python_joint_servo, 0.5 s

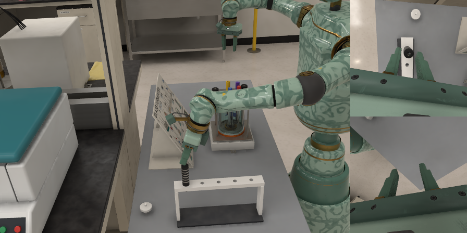R joints 106 75 -94 117 -123 117 -58, 389 -365 341, 0 0 -100, 88 -48 0, 44. L joints 98 49 -105 59 118 -72 19, 630 428 270, 33 -5 -94, -18 -98 -1, 31. Torso joints 399. Base. Camera 616 1402 982, 3 -87 -50, -100 0 -6
right.servo_j([1.856, 1.305, -1.642, 2.036, -2.152, 2.044, -1.021])
right.gripper.move(0.044)
left.servo_j([1.719, 0.850, -1.839, 1.034, 2.067, -1.258, 0.331])
left.gripper.move(0.031)
torso.move(0.399)
base.move(0.000, 0.000, 0.000)

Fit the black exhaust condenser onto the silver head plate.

left.servo_j([1.674, 0.839, -1.833, 1.018, 2.052, -1.218, 0.324])
left.gripper.move(0.043)
